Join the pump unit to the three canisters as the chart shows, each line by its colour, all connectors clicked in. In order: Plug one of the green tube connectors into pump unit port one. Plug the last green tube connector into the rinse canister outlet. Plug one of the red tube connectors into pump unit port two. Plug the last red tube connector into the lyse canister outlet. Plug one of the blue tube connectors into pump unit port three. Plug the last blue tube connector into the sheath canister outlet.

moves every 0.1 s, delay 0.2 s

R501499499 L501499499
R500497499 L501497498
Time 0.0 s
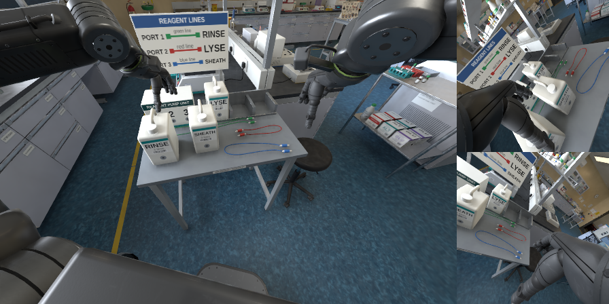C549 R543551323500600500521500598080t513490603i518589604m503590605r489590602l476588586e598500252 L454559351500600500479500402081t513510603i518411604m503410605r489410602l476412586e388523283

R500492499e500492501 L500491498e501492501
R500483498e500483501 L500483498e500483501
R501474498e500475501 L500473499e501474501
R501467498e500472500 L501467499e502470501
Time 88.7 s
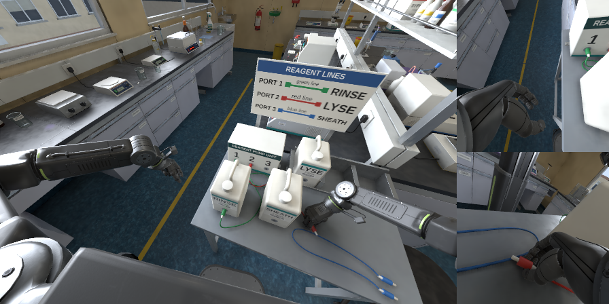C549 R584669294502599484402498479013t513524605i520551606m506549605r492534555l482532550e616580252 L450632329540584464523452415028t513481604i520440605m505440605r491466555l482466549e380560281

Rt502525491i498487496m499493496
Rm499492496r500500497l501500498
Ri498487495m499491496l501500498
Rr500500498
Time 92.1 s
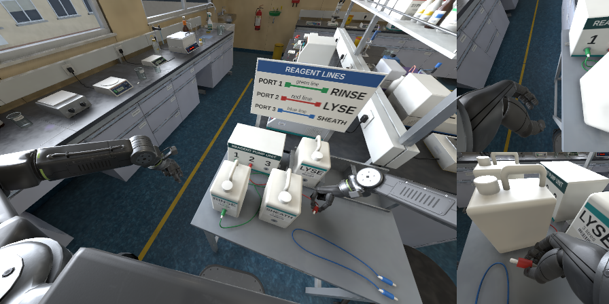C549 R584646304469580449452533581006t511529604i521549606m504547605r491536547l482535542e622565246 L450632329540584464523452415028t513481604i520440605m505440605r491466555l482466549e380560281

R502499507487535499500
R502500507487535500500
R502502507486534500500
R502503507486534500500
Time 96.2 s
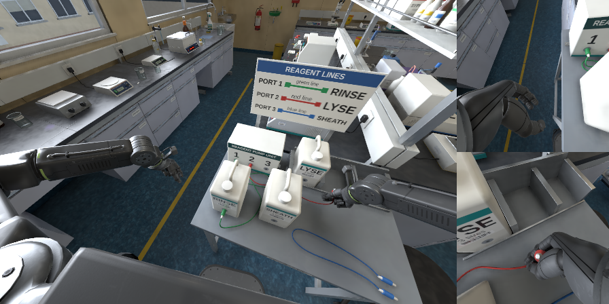C549 R598649315442580517581555520000t512539602i519542605m504542604r491536547l482535542e624558243 L450632329540584463523452415028t513481604i520440605m505440605r491466555l482466549e380560281

R495520500507482472500
R493524501506484472500
R492528502505487475500
R492530501504490478500e485529521
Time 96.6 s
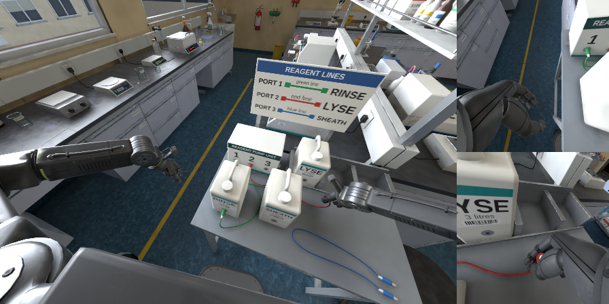C549 R598654314465593512586527543000t512538602i519542605m504542604r491536547l482535542e623562245 L450632329540584464523452415028t513481604i520440605m505440605r491466555l482466549e380560281

R493530501504494485500
R496527500503497490500
R498518499
hold
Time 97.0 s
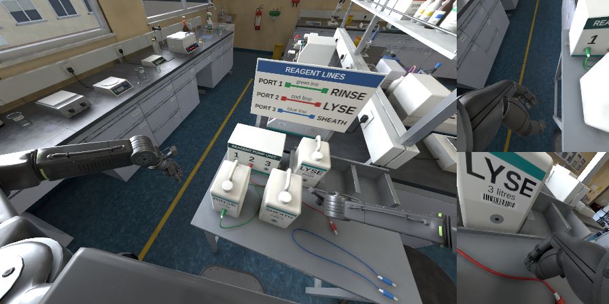C549 R597664315488598513584502555000t512538602i519542605m504542604r491536547l482535542e619571252 L450632329540584464523452415028t513481604i520440605m505440605r491466555l482466549e380560281

R500502499500500499500
R500500499t502510496m501495498
Rt501501500i500498499m501499500r500501498l500501499
R500499499t501497501i501500500m500501501r500501500l500501500
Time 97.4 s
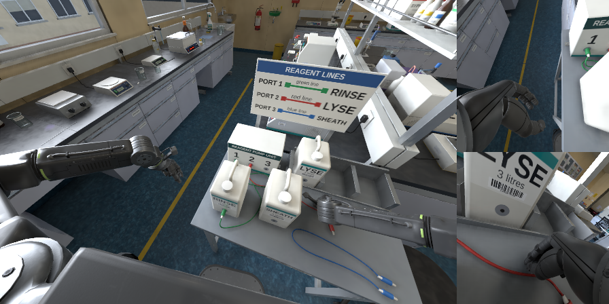C549 R596669315493599515583498556000t512538602i519542605m504542604r491536547l482535542e616574254 L450632329540584464523452415028t513481604i520440605m505440605r491466555l482466549e380560281

R501492498501498500500t500495501i501503501m500503501r500500501l500500501
R502481498501496500500t500489501i501510501m500510501r500498505l501498504
R504472496502490501500t500485501i500512500m500513500r500497505l501498504
R507467494504483501500t500486501i500514500m500514500r500499504l501498504
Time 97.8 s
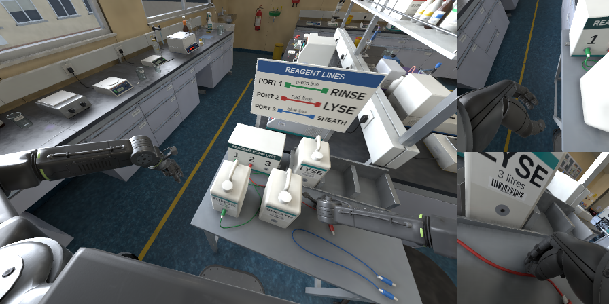C549 R597668315493599515583498556000t512535603i520543605m505544605r492536547l481536542e617574254 L450632329540584463523452415028t513481604i520440605m505440605r491466555l482466549e380560281

R510468491505474502500i499510500r500500503
R513470489506467502500r500500502
R513474489506461503500l500500501
R513479489506458503500i500501500r500500502l500500501
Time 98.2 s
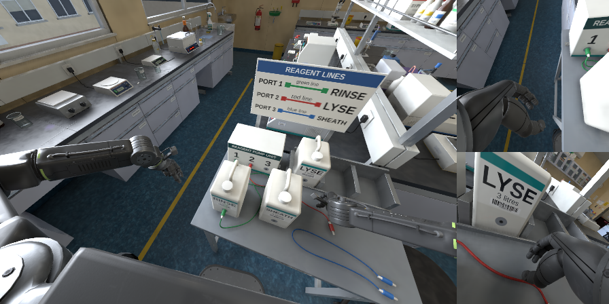C549 R598659314490598516573496568024t512521604i520557605m505558605r492534552l482533547e622568245 L450632329540584463523452415028t513481604i520440605m505440605r491466555l482466549e380560281

R512484489505457502500l500500501
R510489489505457501500r500500502l500500501
R508494491505457500500l500500501
R506499491504457500500l500500501
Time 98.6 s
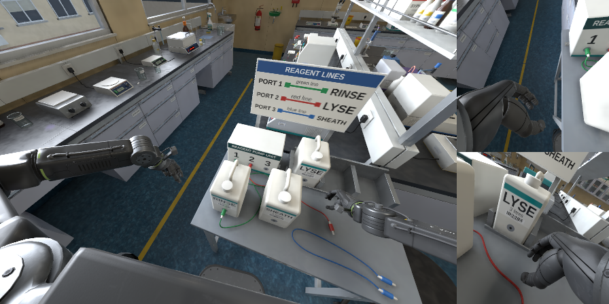C549 R602652311480597515536493593028t512519604i520559605m505560605r492534554l482533548e626562231 L450632329540584464523452415028t513481604i520440605m505440605r491466555l482466549e380560281

R505502492503456499500l500500501e499496512
R504505492502456498500e497505516
R504508492501457497500e496511519
R503509491500457497500e494511524
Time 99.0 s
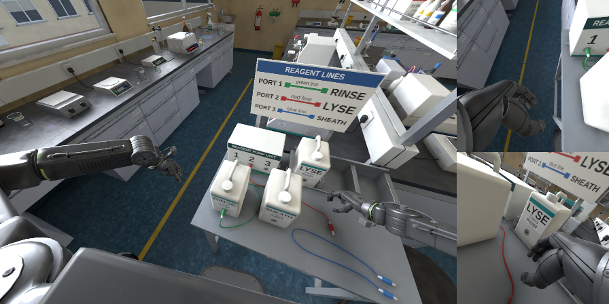C549 R604650308474596509488488599028t512519604i520560605m505560605r492534555l482533549e626559230 L450632330540584464523452415028t513481604i520440605m505440605r491466555l482466549e380560281

R503510491499457496500
R502510492499457495500
R501511492499457495500
R500511492499458495500
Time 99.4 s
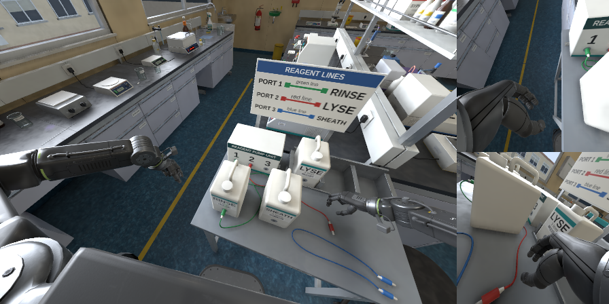C549 R605654305476597497442488581028t512519604i520560605m505560605r492534555l482533549e625563237 L450632329540584464523452415028t513481604i520440605m505440605r491466555l482466549e380560281

R499511492499459495500
R499511492500460494500e486513530
R499510493500465495500
R499508494501471496500
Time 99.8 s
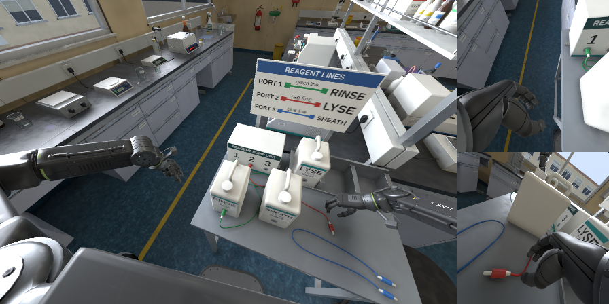C549 R606657302486598487411493545028t512519604i520560605m505560605r492534555l482533549e621566247 L450632329540584464523452415028t513481604i520440605m505440605r491466555l482466549e380560281

R499506496500480497500
R499503497
hold
hold
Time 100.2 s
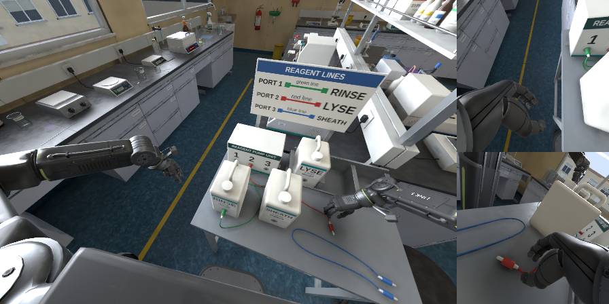C549 R606660300495599485401497511028t512519604i520560605m505560605r492534555l482533549e618569254 L450632329540584464523452415028t513481604i520440605m505440605r491466555l482466549e380560281

hold
hold
R499503494501501500500
R498507489501502500500
R497512484500504500500
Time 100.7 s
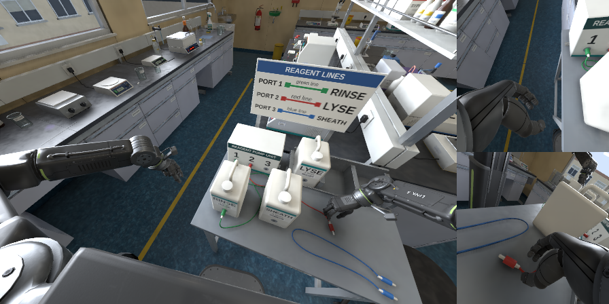C549 R606661300497599484400498507028t512519604i520560605m505560605r492534555l482533549e617569255 L450632329540584464523452415028t513481604i520440605m505440605r491466555l482466549e380560281

R497514483500504500500
R497516486500504500500
R498516490
R499513495
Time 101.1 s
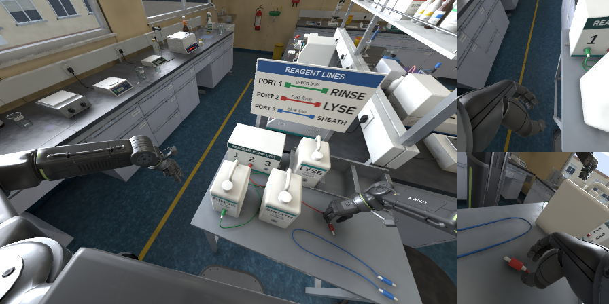C549 R605664296496599484401498511028t512519604i520560605m505560605r492534555l482533549e618570252 L450632329540584464523452415028t513481604i520440605m505440605r491466555l482466549e380560281

R500510497
hold
hold
R499500499
